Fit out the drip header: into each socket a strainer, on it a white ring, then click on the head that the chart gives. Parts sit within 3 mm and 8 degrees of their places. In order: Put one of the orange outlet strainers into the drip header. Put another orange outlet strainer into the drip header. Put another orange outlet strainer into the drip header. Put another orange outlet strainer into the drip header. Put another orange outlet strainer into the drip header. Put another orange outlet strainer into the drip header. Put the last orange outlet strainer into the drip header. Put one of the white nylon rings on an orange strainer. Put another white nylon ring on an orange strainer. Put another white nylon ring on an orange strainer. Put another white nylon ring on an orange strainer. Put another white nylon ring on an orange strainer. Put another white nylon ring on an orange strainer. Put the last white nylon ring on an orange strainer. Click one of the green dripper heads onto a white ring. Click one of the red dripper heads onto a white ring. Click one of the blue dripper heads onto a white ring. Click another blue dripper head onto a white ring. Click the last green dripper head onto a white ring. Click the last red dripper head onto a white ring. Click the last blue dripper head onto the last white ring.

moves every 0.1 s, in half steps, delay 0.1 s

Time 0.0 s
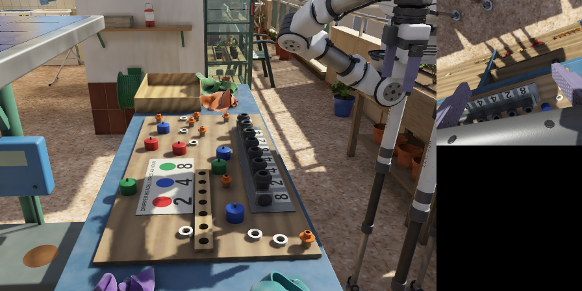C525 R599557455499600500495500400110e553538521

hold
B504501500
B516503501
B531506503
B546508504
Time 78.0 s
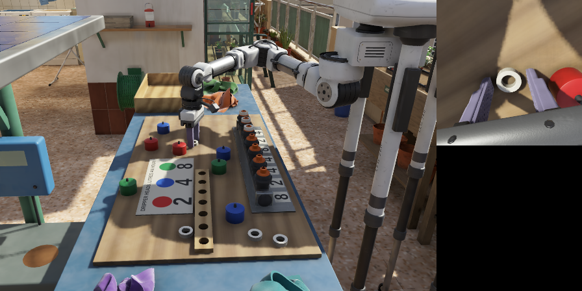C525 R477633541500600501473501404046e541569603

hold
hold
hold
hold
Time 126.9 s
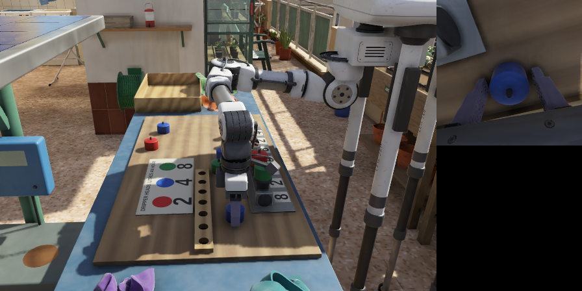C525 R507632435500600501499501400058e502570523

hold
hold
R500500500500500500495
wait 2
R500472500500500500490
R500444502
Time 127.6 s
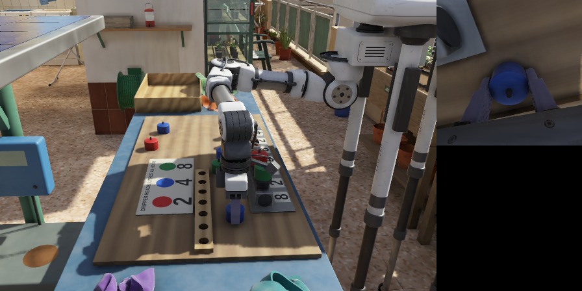C525 R507632435500600501499501400045e502570523

R501416508
R503404519
R511406538
R518418559
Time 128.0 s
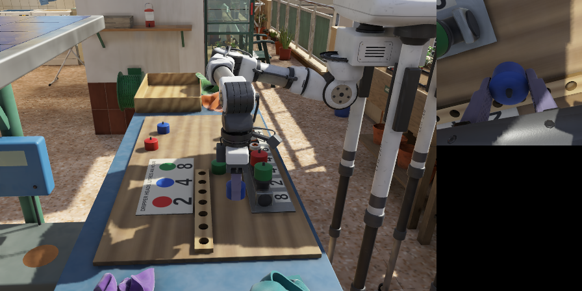C525 R508615437500600500499500400045e503562526

R523440580500500500500
R527460593
R528480601
R530490605
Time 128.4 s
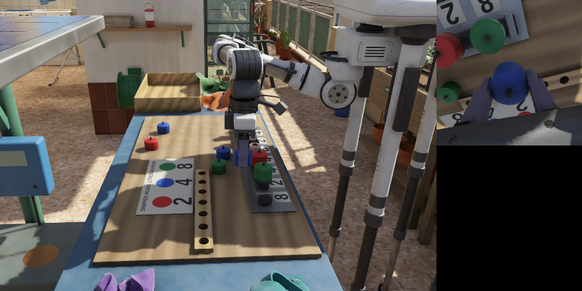C525 R513603454499600500499500400045e506555540

R530496605500500498500
R530498605
R532502603
R530506601
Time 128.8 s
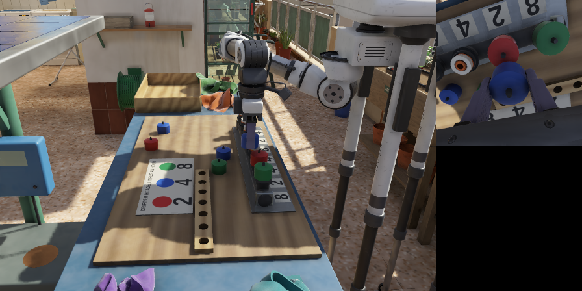C525 R519602476500600500499500400045e511556562

R525518582
R518526559
R510520530
R503508510
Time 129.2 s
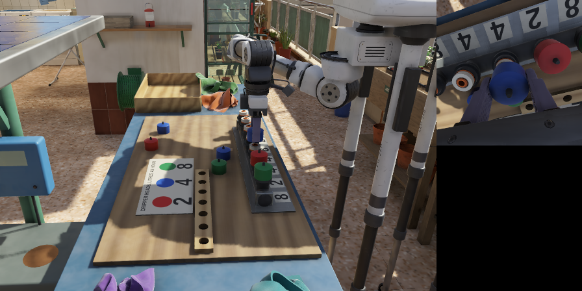C525 R524605490500600500499500400045e519561579

hold
hold
R500512500
R502522500
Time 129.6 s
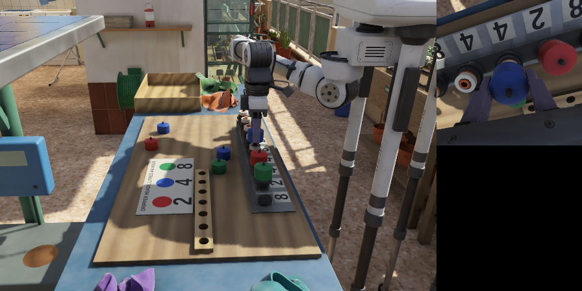C525 R524607491500600500499500400045e520562580

R500530500
R500532500
R500534502
R500530500
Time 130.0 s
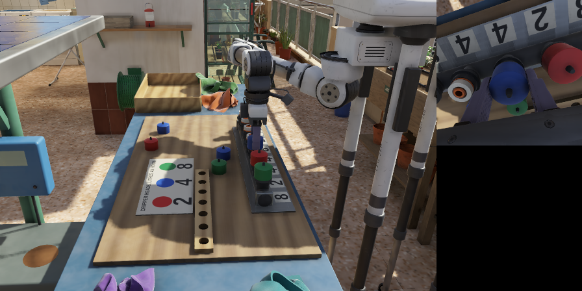C525 R524613492500600500499500400045e519564580

R500530500
R500530500
R500528500
hold
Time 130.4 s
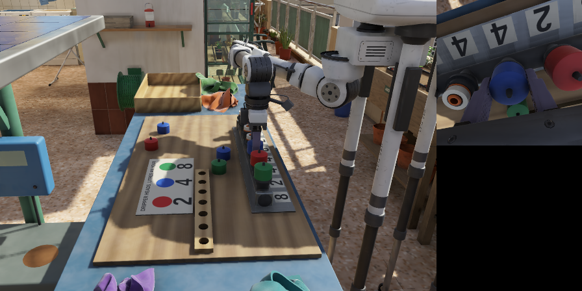C525 R524616492500600500499500400045e519566580

hold
R500510502
R500496502
R500494500
hold
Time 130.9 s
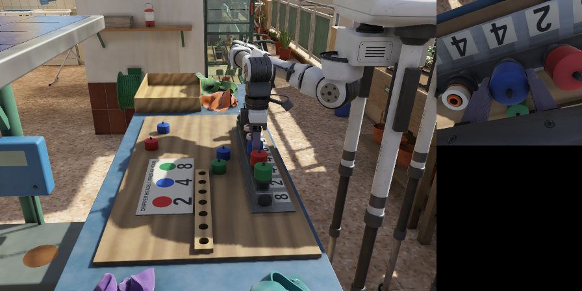C525 R524616492500600500499500400045e519566581

hold
R500494500500500500515
hold
hold
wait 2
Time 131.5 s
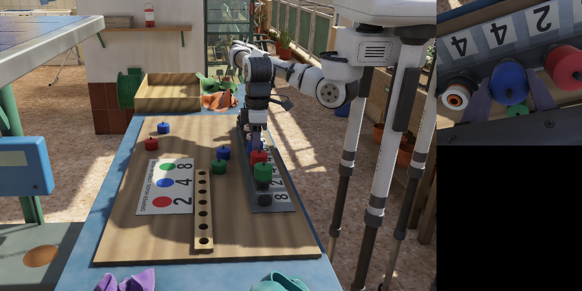C525 R524616492500600500499500400045e519566580

hold
hold
hold
R500474502
R498446502
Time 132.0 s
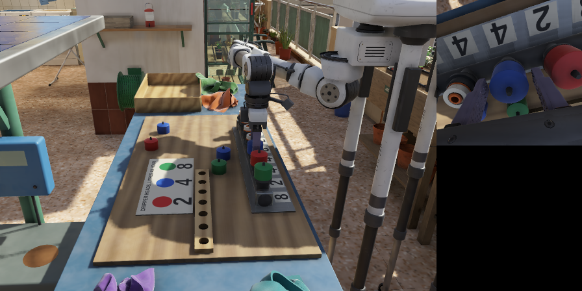C525 R524615491500600500499500400060e519566580

R491420509
R481414518
R462448539e534476533
R446498557e547492553
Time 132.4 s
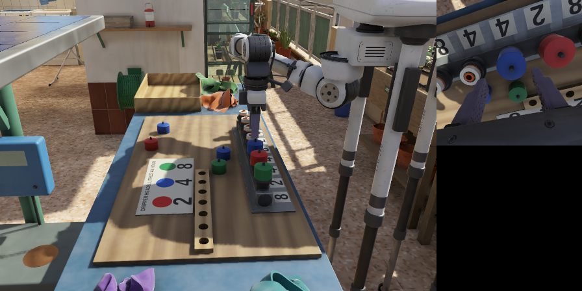C525 R523601493499600500499500400060e521560581

R440542566e544522557
R443564561
R446574555
R450576552
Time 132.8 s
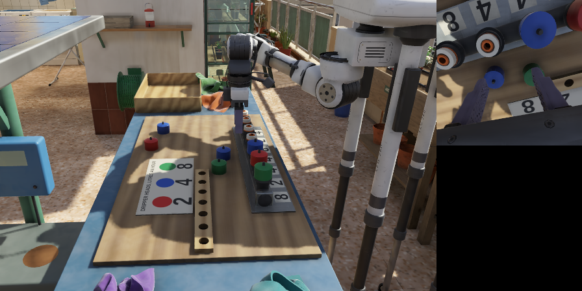C525 R512606506500600500499500400060e529563592

R460568543
R471554532
R484532516
R495512505
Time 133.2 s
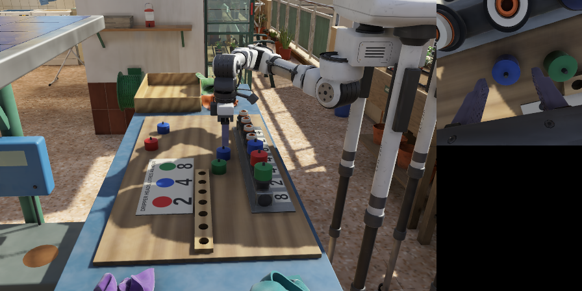C525 R503620515500600500499500400060e534573598

hold
hold
hold
R500516500
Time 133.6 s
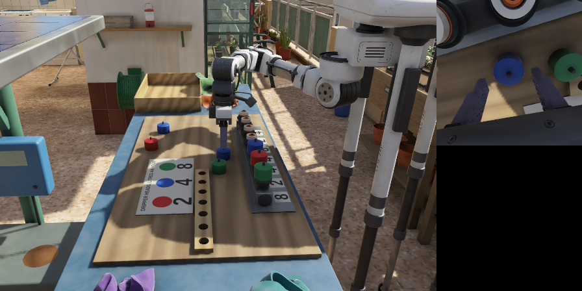C525 R502621515500600500499500400060e534574598

R500534500
R500548502
R500550500
R500538500
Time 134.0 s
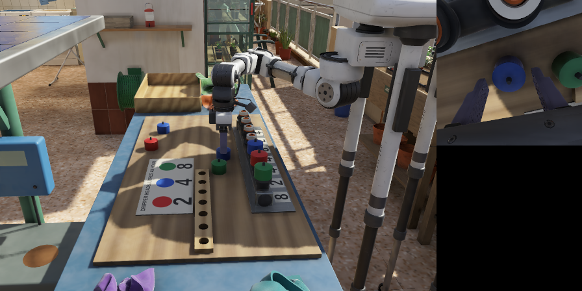C525 R502627516500600500499500400060e534577599

R500520500
hold
hold
R500500500500500500481
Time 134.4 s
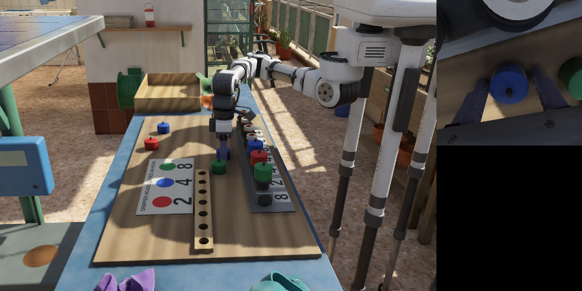C525 R502633516500600500499500400060e534579599

hold
hold
hold
hold
hold
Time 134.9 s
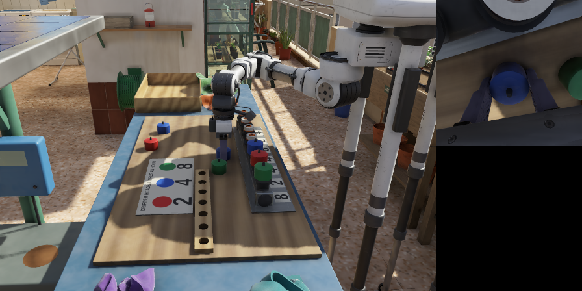C525 R502633516500600500499500400045e534579599

R500500500500500500495
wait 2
R500476500500500500490
R500450500
R500424500
R504412499
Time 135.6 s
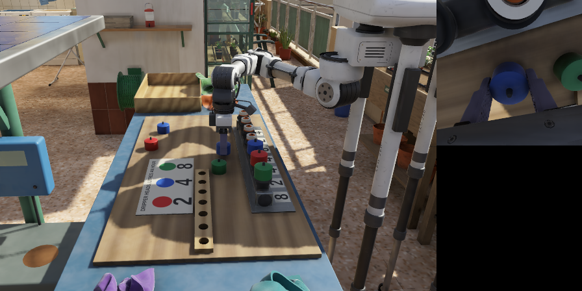C525 R502626516500600500499500400045e534577599

R525412493
R550424487
R574444480
R582464477
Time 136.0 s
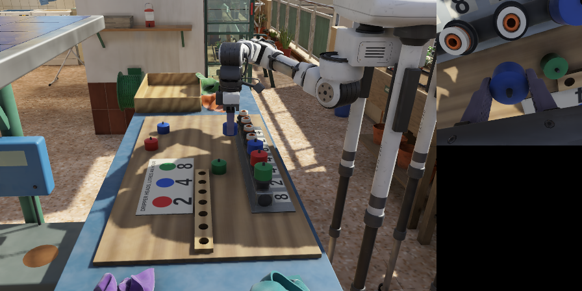C525 R509609514499600500499500400045e535567598

R575486480
R557502484
R532506490
hold
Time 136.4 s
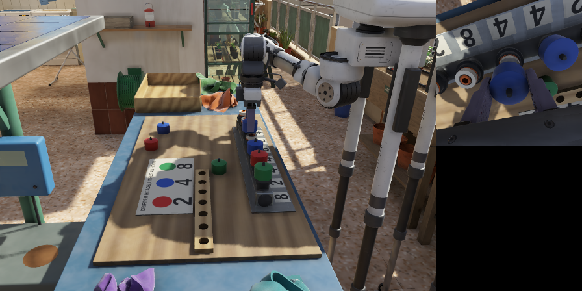C525 R523606510499600501499501400045e536563597

hold
hold
R502510500
R502518498
R502526498
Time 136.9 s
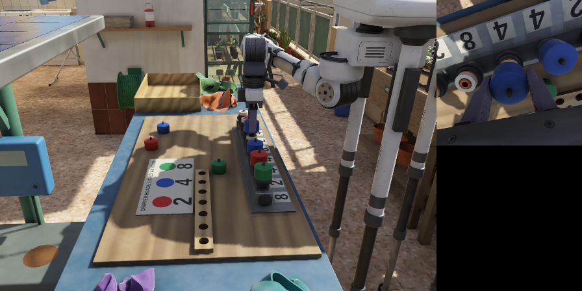C525 R524607510500600501499501400045e535563597

R500532498
R502534500
R500532500
R500530500
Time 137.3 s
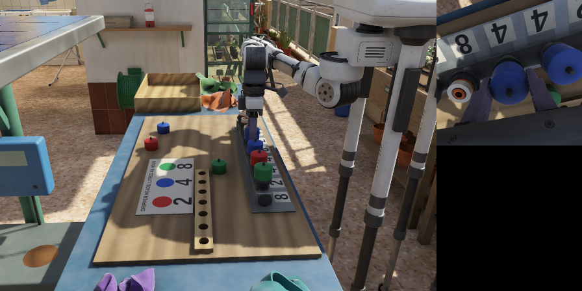C525 R524613509500600501499501400045e535566597

R500528500
R500526500
R500524500500500498500
hold
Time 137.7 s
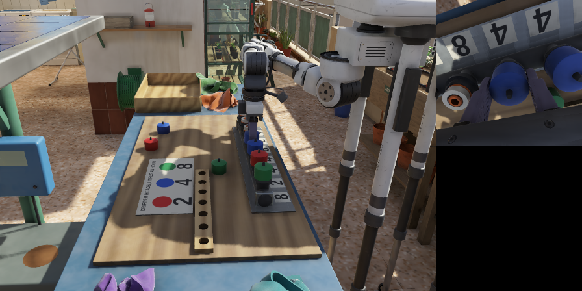C525 R524616509499600501499501400045e535568598

hold
R500508500
R500496500
R500494500
hold
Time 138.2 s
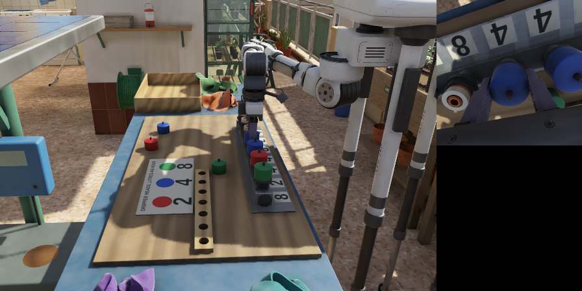C525 R524616509500600501499501400045e535568598

hold
R500494500500500498515
hold
hold
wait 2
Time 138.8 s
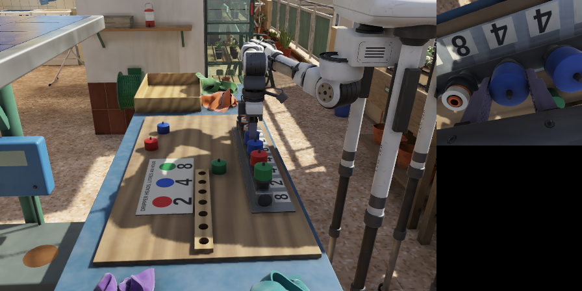C525 R524616509500600501499501400050e535567598

hold
hold
hold
R500476500
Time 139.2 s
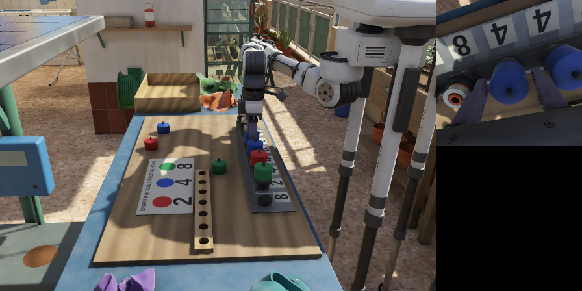C525 R524616510500600501499501400060e535567598

R500448500
R496420497
R491416493
R467454479
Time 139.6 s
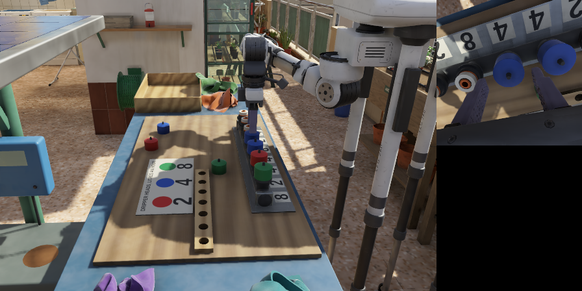C525 R523604509500600501499501400060e535563597

R443506464
R430546456
R431562456
R433568456
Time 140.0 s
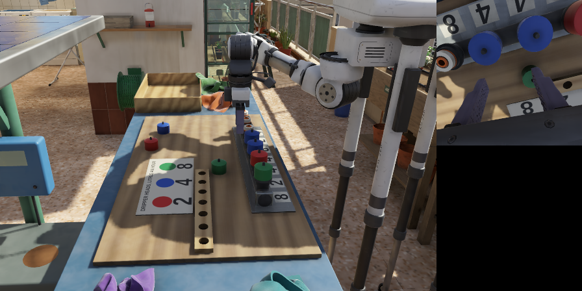C525 R512605502501600501499501400060e528561590

R435568459
R446564466
R465554477
R484532488
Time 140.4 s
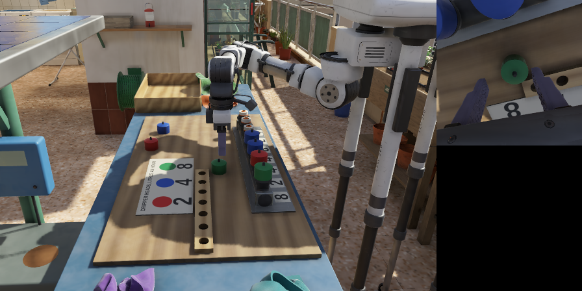C525 R500618494501600501499501400060e520567582

R495512495
R498502500
hold
R500504500
R498518500
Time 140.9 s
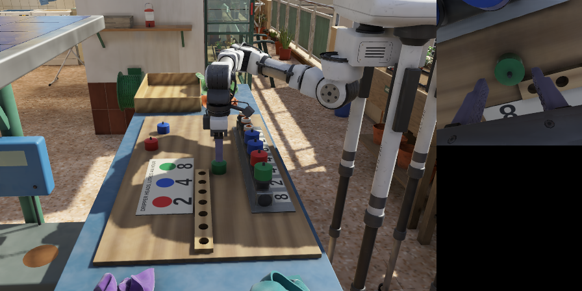C525 R499621493501600501499501400060e518569580

R498536500
R498548500
R500550500
R500536500
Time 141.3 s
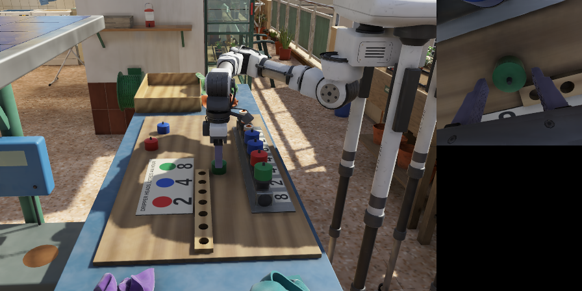C525 R498628493501600501499501400060e518572580

R500520500
hold
hold
hold
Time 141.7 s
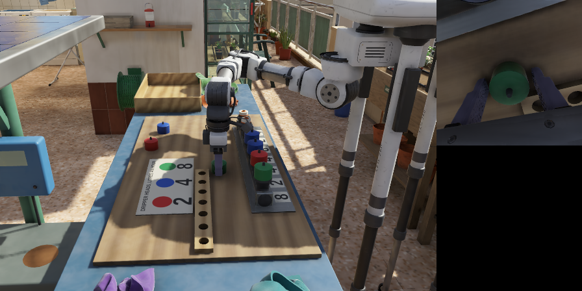C525 R498633493501600501499501400060e517574580

R500500500500500500481
hold
hold
hold
hold
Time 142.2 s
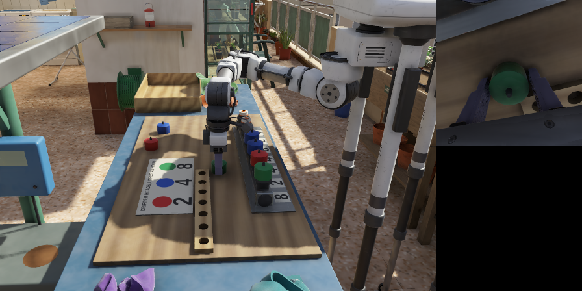C525 R498633493500600501499501400046e517574580

hold
hold
R500500500500500500495
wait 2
R502470500500500500490
R503440505
R510414518
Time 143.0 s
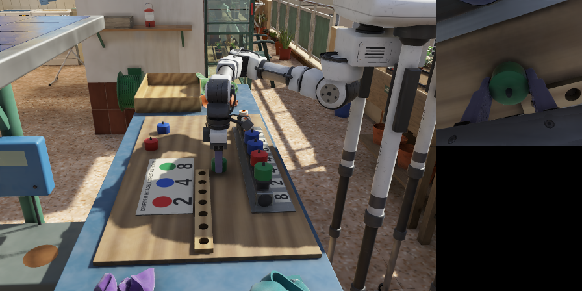C525 R498629493500600500499500400045e518573580

R520406531
R535410549
R545424565500500500500
R554444578
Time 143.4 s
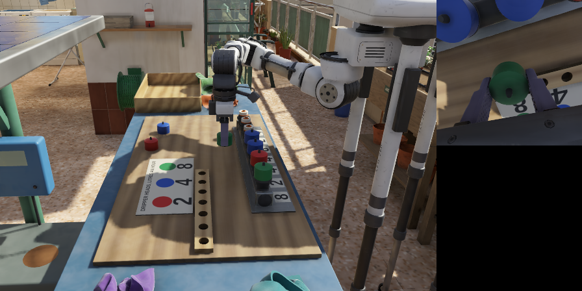C525 R504611501500600500499500400045e523565586

R560458587e584488575
R564472592e606476578
R562486590e611486572
R550512572e589512557
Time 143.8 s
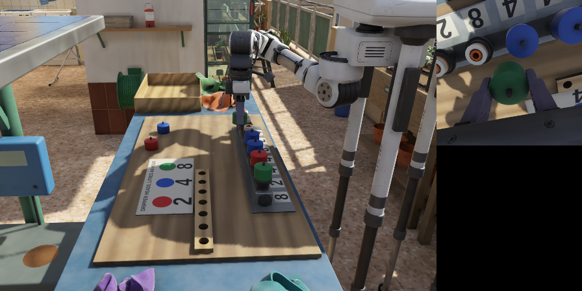C525 R516603519500600500499500400045e541561601

R533530549e559528539
R517526525
hold
hold
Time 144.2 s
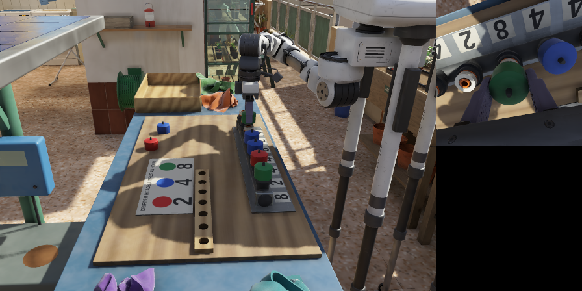C525 R523607527500600501499501400045e555564609

hold
R502510500
R504520501
R502530500
R500534500
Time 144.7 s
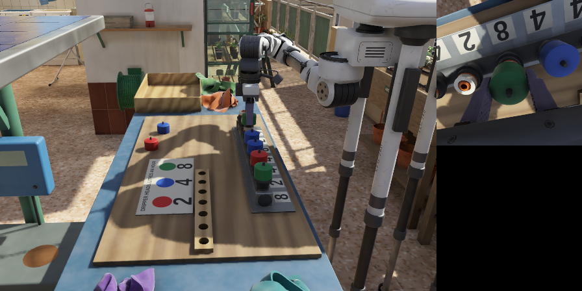C525 R523609527500600501499501400045e555565610

R500534498
R500530498
R500530500
R500530500
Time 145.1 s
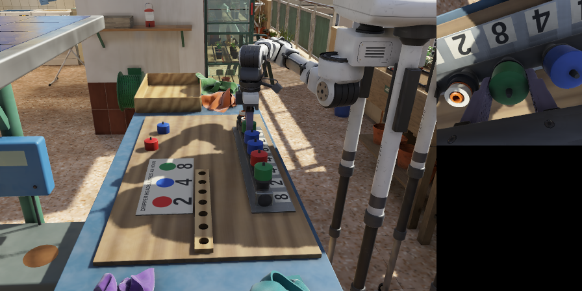C525 R523615527500600501499501400045e555568610

R502526500
hold
hold
R502510500
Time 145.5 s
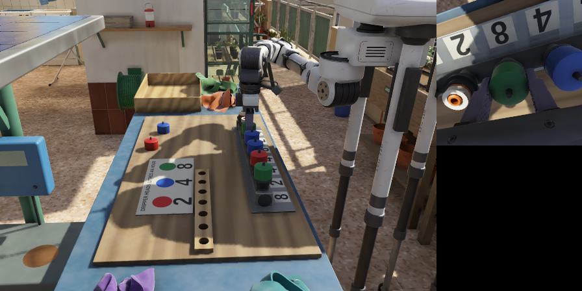C525 R523616527500600501499501400045e555569610

R502498500
R502494500
hold
hold
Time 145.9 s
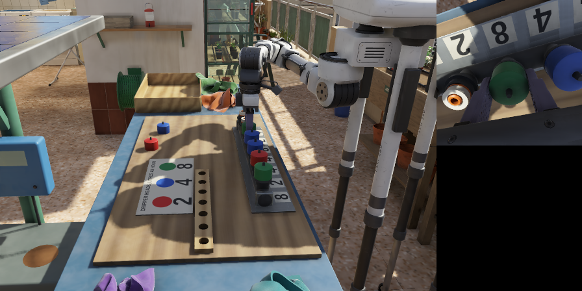C525 R523616527500600501499501400045e555569610

R502494500500500498515
hold
hold
hold
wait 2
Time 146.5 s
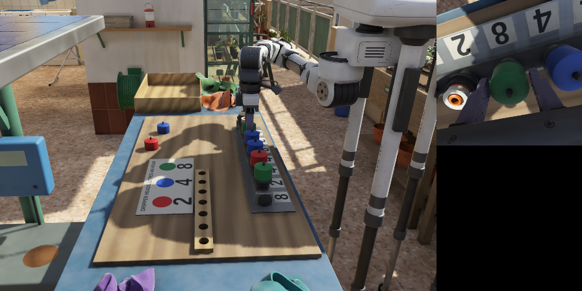C525 R523616527500600501499501400059e555568610

hold
hold
R478490501
R453484503
